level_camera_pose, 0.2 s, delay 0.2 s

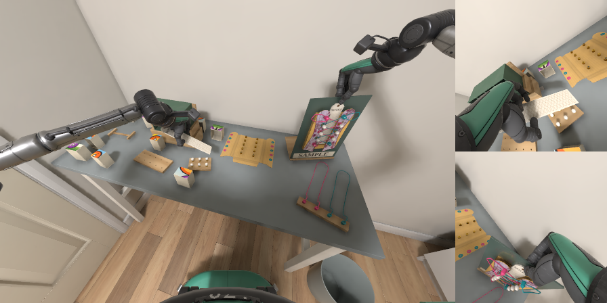R 373 244 483, 1 100 0, -8 0 100, 0, tips 14 31 123, 18 44 123, 3 44 122, -12 50 120, -27 56 109. L -161 386 437, 0 100 0, -12 0 -99, 23, tips 16 -20 107, 17 -72 108, 6 -45 63, -10 -43 55, -22 -42 50. Base. Head 0 41. Camera 538, 0 72 69, 100 0 0
R593561371501600500492500600000t500500500i500500500m500500500r500500500l500500500 L460596359500600500488500401023t500500500i500500500m500500500r500500500l500500500 B500500500 E500500

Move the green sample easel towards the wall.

R592562379501600500492500600000t501521492i502491496m501495496 L460596359500600500488500401008t500493498i501508497l501500500
